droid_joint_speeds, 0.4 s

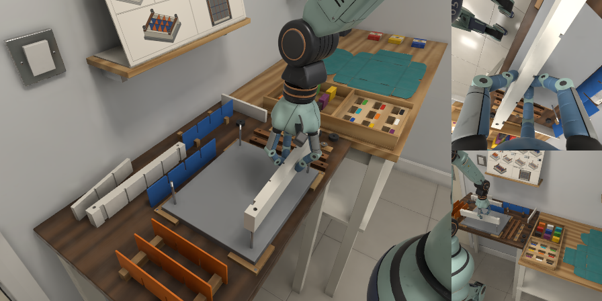R joints 12 1 135 7 36 -16, 301 -52 131, 1 4 -100, 100 -2 1, 16, tips 0 -24 146, 8 9 141, -8 9 141. Torso joints 279. Base. Camera 115 436 554, 46 -65 -61, -82 -57 -2

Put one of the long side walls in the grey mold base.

[0.02, 0.03, 0.02, 0.06, -0.05, -0.07, 0.99, 0.000, 0.000, 0.000, 0.000, -0.002, 0.001, -0.003, -0.001, 0.003, 0.000, 0.000, 0.000, 0.000]
